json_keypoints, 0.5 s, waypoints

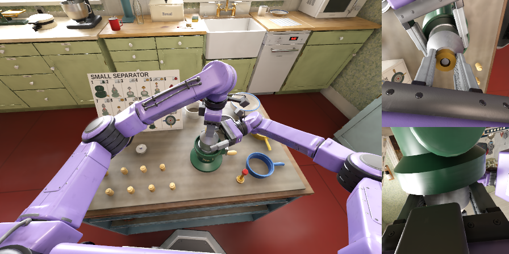R 479 -45 152, -39 91 -12, -92 -40 0, 72. L 479 -46 218, 0 0 -100, -99 13 0, 33. Base. Camera 128 4 641, 65 4 -76, 6 -100 0
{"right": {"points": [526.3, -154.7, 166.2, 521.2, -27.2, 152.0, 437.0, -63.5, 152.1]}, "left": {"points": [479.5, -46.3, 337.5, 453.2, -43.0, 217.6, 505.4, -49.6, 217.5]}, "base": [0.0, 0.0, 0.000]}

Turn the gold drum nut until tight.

{"right": {"points": [525.9, -154.7, 166.2, 516.4, -29.1, 151.9, 441.4, -61.4, 151.9]}, "left": {"points": [479.7, -46.5, 337.3, 451.8, -30.3, 217.4, 507.0, -62.5, 217.2]}}
